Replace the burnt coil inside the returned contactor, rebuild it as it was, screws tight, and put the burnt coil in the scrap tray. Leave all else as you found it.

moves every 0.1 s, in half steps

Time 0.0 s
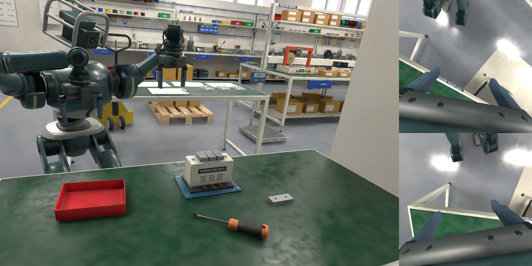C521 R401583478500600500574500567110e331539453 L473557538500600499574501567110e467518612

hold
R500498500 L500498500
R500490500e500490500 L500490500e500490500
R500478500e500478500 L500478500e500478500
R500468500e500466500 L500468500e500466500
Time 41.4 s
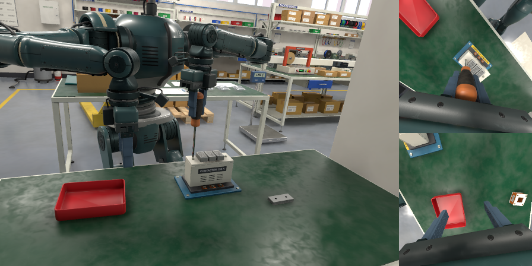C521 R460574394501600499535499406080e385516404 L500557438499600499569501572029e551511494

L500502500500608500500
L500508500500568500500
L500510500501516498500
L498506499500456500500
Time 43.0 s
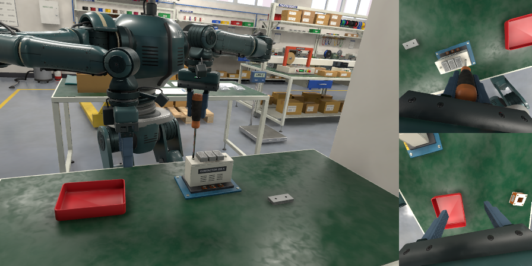C521 R460574394501600499535499406080e385516404 L501558438500600500400500507029e551510494

L498504499500380500500
L498504499500380500500
L498504499500380500500
L500504500497378501500
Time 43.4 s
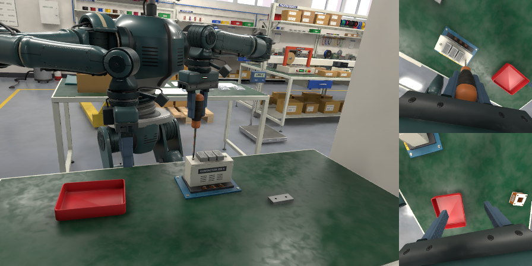C521 R460574394501600499535499406080e385517404 L500558438500600500431501428029e550510494

L500504500497380501500
L500504500500380500500
L498504499500382500500
L498504499500380500500
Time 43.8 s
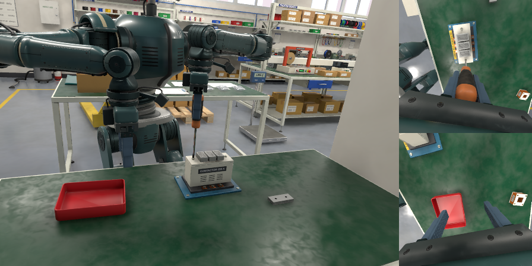C521 R460574394501600499535499406080e385517404 L500558438500600500512500401029e551509494

L500502500500388500500
L500498500500434500500
L500492500500486500500
L500492500500548500500
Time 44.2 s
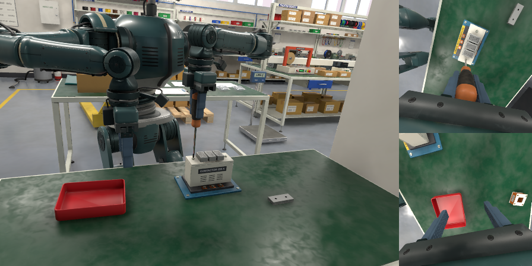C521 R460574394501600499535499406080e385517404 L500557438500600500544500410029e551507494

L500496500500594500500
L500500500500614500500
L500498500500618500500
L500498500500616500500
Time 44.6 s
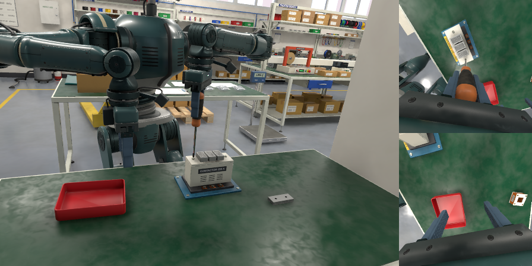C521 R460574394501600499535499406080e385517404 L500556438500600500462500408029e551508494

L500500500500616500500
L500500500500616500500
L500500500500618500500
L498500499500618500500
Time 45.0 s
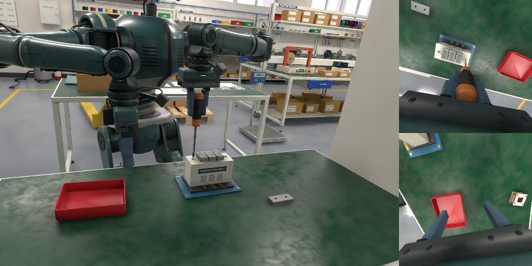C521 R460574394501600499535499406080e385517404 L500556438500600500405500470029e551509494

L498500499500618500500
L500500500500616500500
L500500500500618500500
L500500500500618500500
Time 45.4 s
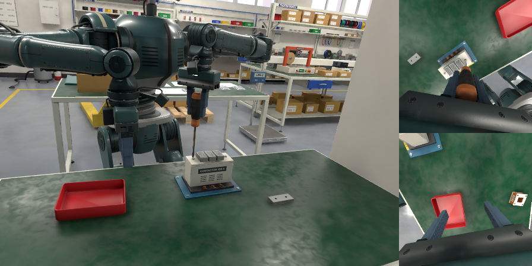C521 R460574394501600499535499406080e385517404 L500557438500600499416501554029e551510494

L500498500500618500500
L500498500500616500500
L500500500500618500500
L500500500500618500500
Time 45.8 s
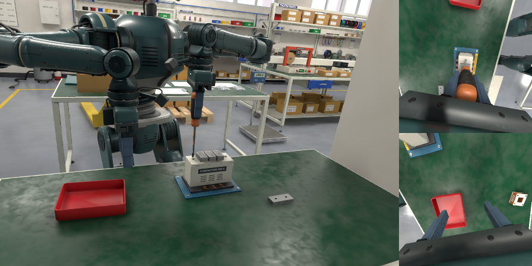C521 R460574394501600499535499406080e385517404 L500557438500600499488501599029e551511494

L500500500500618500500
L500500500502616501500
L500500500502616501500
L500500500500618500500
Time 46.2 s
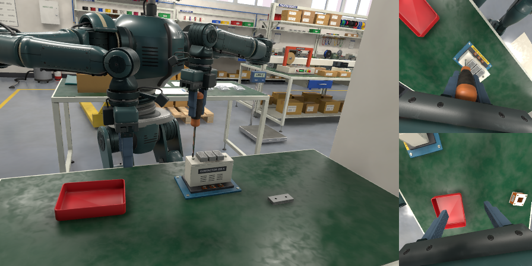C521 R460574394501600499535499406080e385517404 L500556438499600500569501572029e551512494

L500502500500608500500
L499506502500568500500
L500510500500518500500
L500508500500456500500
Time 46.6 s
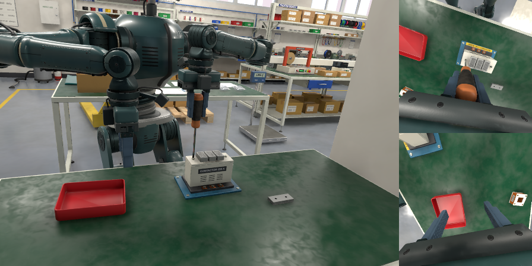C521 R460574394501600499535499406080e385517404 L500558438500600500590501544029e551512494

L500504500500406500500
L500504500500386500500
L500504500499382502500
L500504500499380502500
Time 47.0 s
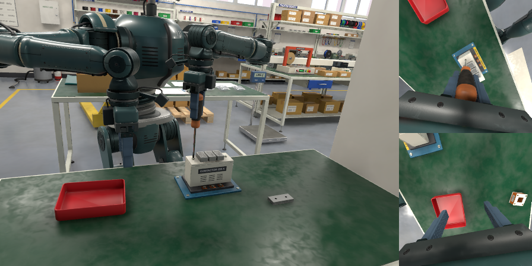C521 R460574394501600499535499406080e385517404 L501558438500600499528501596029e551512494

L498504499499380502500
L498504499500380500500
L498504499500380500500
L500504500499382502500e502510501
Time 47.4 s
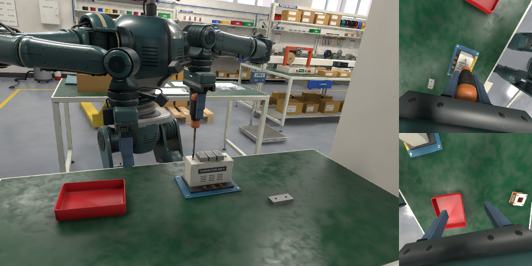C521 R460574394501600499535499406080e385517404 L500558438501600500443501582029e551511494

L500504500499382502500
L500504500499380502500
L498504499500378500500
L498504499500380500500
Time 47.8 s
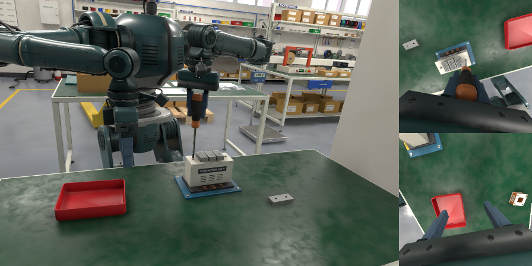C521 R460574394501600499535499406080e385516404 L500558438501600500400501509029e551512494

L500504500499382502500
L500504500499380502500
L500504500500388500500
L498504499500430500500
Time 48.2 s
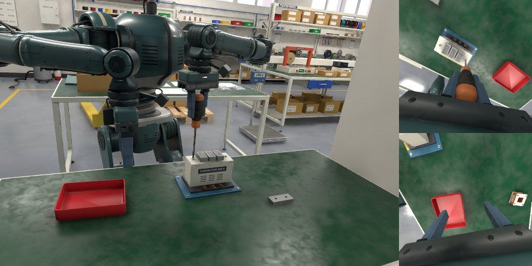C521 R460574394501600499535499406080e385516404 L500558438500600500425500434029e551512494

hold
hold
hold
L500490500
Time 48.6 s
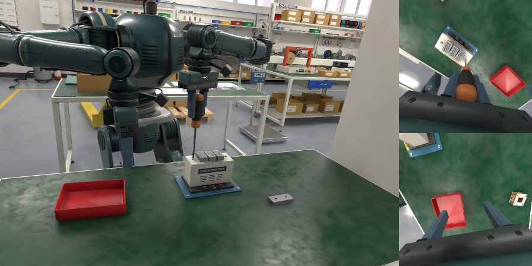C521 R460574394501600499535499406080e385516404 L500558438500600500428500431029e551512494

L500478500
L504478501500514500500
L510492503500534500500
L517498505499562502500
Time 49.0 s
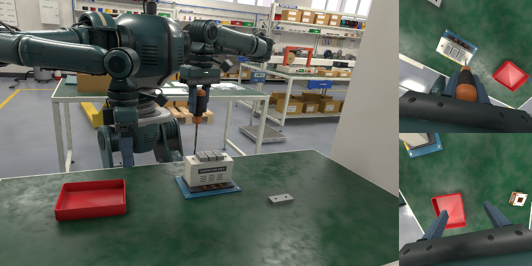C521 R460574394501600499535499406080e385516404 L502554439500600500417500445029e551510494

L525498508499588502500
L529496509500602500500
L529496509500608500500
L529498509500610500500
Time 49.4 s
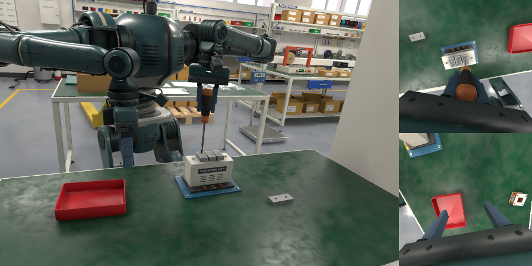C521 R460574394501600499535499406080e385516404 L508554440499600500402500518029e555511498

L529498509500610500500
L529496509500608500500
L529496509500610500500
L528498511500610500500
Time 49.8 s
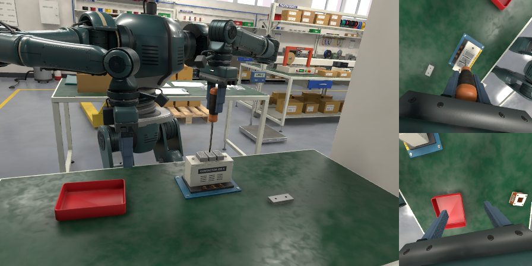C521 R460574394501600499535499406080e385516404 L514553442499600500446500584029e558511502

L528498511500608500500
L528496511500610500500
L529496509500610500500
L527496508500610500500
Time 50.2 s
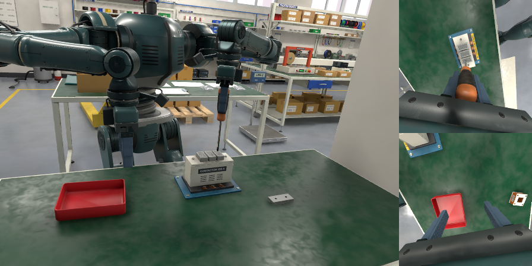C521 R460574394501600499535499406080e385516404 L520553444499600500515501599029e562512506

L528496511500610500500
L526498510500606500500
L526498510500598500500
L518498508500576500500e510494516
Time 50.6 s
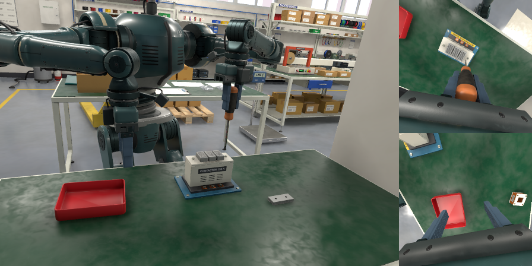C521 R460574394501600499535499406080e385516404 L526552446499600499584501554029e565512510

L513498506500548500500e507482513
L506500502500524500500e502484507
hold
hold
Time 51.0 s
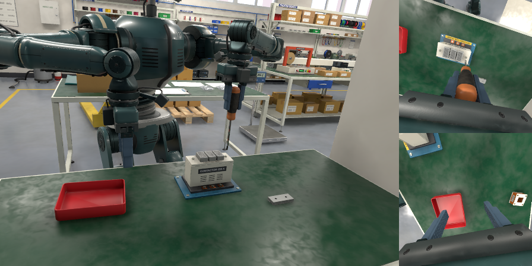C521 R460574394501600499535499406080e385517405 L527552447499600500592501540029e565510511

hold
hold
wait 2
L497500501
hold
